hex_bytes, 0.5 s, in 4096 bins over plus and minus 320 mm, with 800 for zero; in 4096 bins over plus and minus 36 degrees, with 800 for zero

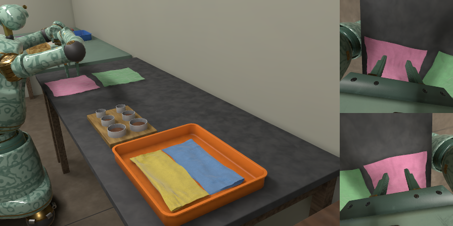R -546 501 1650, 0 100 0, -87 0 -49, 43. L -665 499 1868, -2 100 -1, 88 2 48, 52. Base. Camera 606, -2 41 91, 100 4 0

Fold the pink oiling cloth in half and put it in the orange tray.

8157F38D08137F97E47CE7F68078D87EB80A7E17CE800800800
